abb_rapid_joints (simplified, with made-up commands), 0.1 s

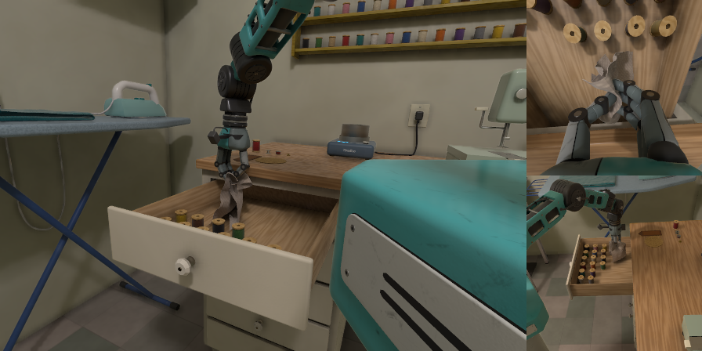R joints -18 73 55 -2 51 -34, 634 206 768, 1 3 -100, 60 80 3, 0, tips 0 -4 120, 19 3 121, 0 10 124, -19 3 122. Camera -28 276 936, 95 -21 -24, -21 -98 4
MoveAbsJ [-17.9,73.3,54.6,-1.9,51.0,-33.7], v10, fine, tool0;
g_MoveTo 0.0;
Set_thumb [0.0,-4.3,119.6];
Set_index [19.3,2.9,121.0];
Set_middle [0.0,9.6,123.5];
Set_ring [-19.3,2.9,121.6];

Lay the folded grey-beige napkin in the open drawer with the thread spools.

MoveAbsJ [-16.5,72.4,62.2,-1.7,44.3,-35.3], v400, fine, tool0;
g_MoveTo 0.2;
Set_thumb [0.0,-0.8,117.6];
Set_index [19.3,2.9,120.9];
Set_middle [0.0,3.5,121.3];
Set_ring [-19.3,2.7,121.6];
